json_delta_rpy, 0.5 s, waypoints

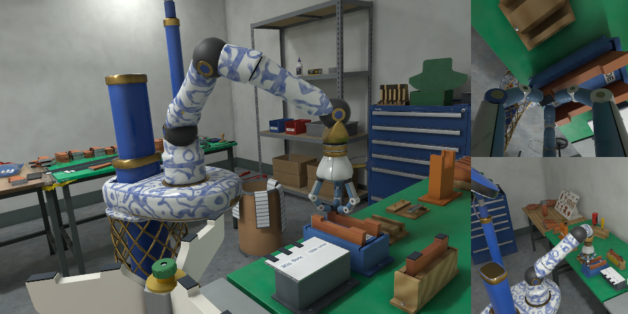R 560 -3 91, -1 0 -100, 13 -99 0, 21, tips 0 -19 132, 15 9 131, -16 9 132. Base. Camera 787 -804 431, -53 82 -22, 85 53 -8

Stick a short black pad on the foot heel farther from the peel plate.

{"arm": {"position": {"x": -0.9, "y": 0.4, "z": 5.5}, "grip": 0.11, "thumb": {"thumb_x": 0.0, "thumb_y": 4.9, "thumb_z": -0.1}, "index": {"index_x": -2.5, "index_y": -1.0, "index_z": 0.8}, "middle": {"middle_x": 2.9, "middle_y": -1.3, "middle_z": 0.1}}}
